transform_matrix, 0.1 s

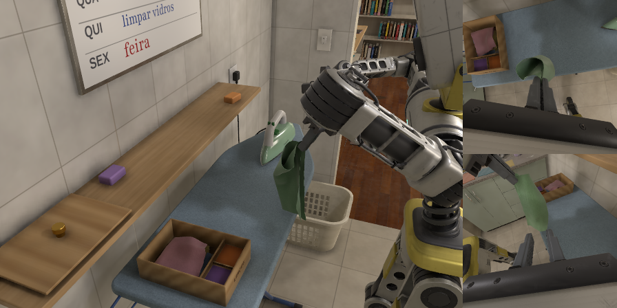R 352 -181 1141, 23 83 -51, 96 -27 0, 24. L 356 32 1158, 47 1 -88, -39 -89 -22, 2. Base. Camera 236 941 1653, 30 -81 -50, -94 -33 -2
right matrix: 0.134 0.963 0.232 0.352 0.487 -0.268 0.831 -0.181 0.863 0.002 -0.506 1.141; gripper: 0.024
left matrix: 0.791 -0.391 0.471 0.356 -0.448 -0.894 0.009 0.032 0.417 -0.218 -0.882 1.158; gripper: 0.002
base: 0.000 0.000 0.000

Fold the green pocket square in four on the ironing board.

right matrix: 0.134 0.963 0.232 0.352 0.488 -0.268 0.831 -0.181 0.863 0.002 -0.506 1.141
left matrix: 0.738 -0.492 0.462 0.351 -0.533 -0.845 -0.047 0.037 0.413 -0.211 -0.886 1.166; gripper: 0.003
